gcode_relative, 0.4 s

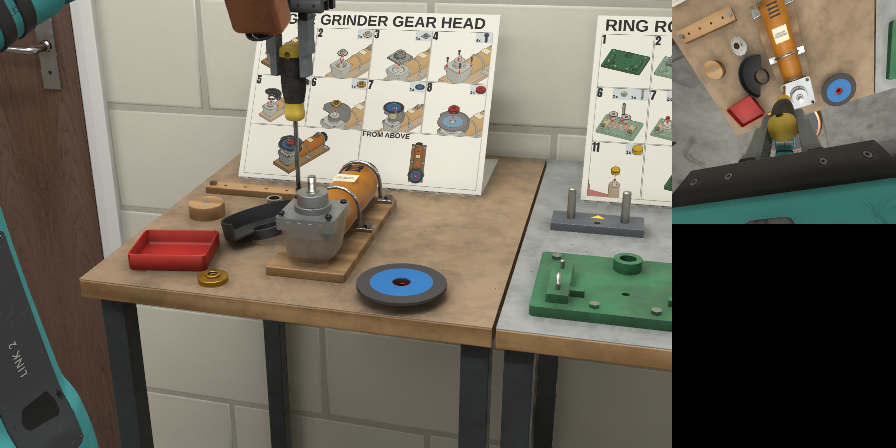R 411 -232 267, 0 0 -100, -36 -93 0, 31. Camera -780 -347 532, 92 5 -38, 4 -100 -3

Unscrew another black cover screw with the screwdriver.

G91 G1 X0.3 Y0.2 Z-7.6 A0.0 B0.1 C1.4 S21.6
